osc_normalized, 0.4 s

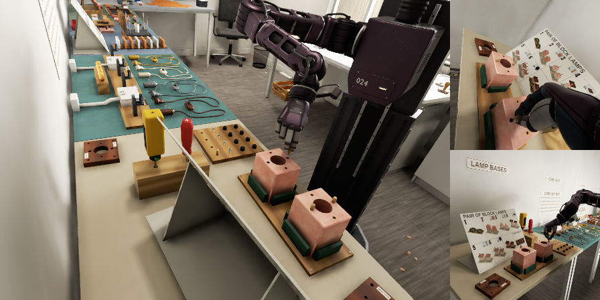R 456 -46 150, 0 0 -100, 94 35 0, 0, tips 13 32 105, 20 45 106, 5 46 105, -9 34 52, -18 34 47. Base. Camera 1009 210 519, -62 -54 -57, -70 70 10

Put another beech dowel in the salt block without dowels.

[-0.002, 0.010, -0.026, 0.000, 0.000, 0.000, 1.00, 0.000, 0.000, 0.000, 0.000, 0.000, 0.000, 0.000, 0.000, 0.000, 0.000, 0.000, 0.000, 0.000, 0.000, 0.000, 0.000, 0.000, 0.000]
